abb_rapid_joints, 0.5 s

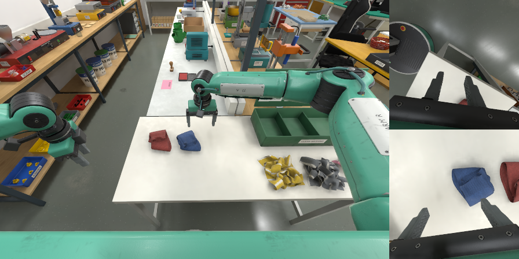R joints 92 20 -101 90 -89 80 -113, 603 -30 144, 0 0 -100, -5 100 0, 100. L joints 120 82 -123 133 90 -85 -18, 397 375 196, 1 0 -100, 93 38 1, 40. Torso joints 700. Base. Head 0 49. Camera 134 2 639, 66 0 -75, 0 -100 0
T_ROB_R: MoveAbsJ [91.8,19.6,-100.7,89.7,-88.7,79.7,-113.1], vmax, fine, tool0;
T_ROB_R: g_MoveTo 100.4;
T_ROB_L: MoveAbsJ [120.0,81.9,-122.7,133.2,90.4,-84.5,-17.6], vmax, fine, tool0;
T_ROB_L: g_MoveTo 40.4;
Set_torso [700.5];
Set_base [0.0,0.0,0.0];
Set_head [-0.1,48.6];

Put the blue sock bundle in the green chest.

T_ROB_R: MoveAbsJ [89.5,14.8,-101.4,86.3,-89.9,78.0,-122.7], vmax, fine, tool0;
T_ROB_R: g_MoveTo 104.4;
T_ROB_L: MoveAbsJ [120.2,81.8,-122.5,133.2,90.8,-84.8,-17.6], vmax, fine, tool0;
Set_torso [698.3];
Set_base [0.0,0.1,0.0];
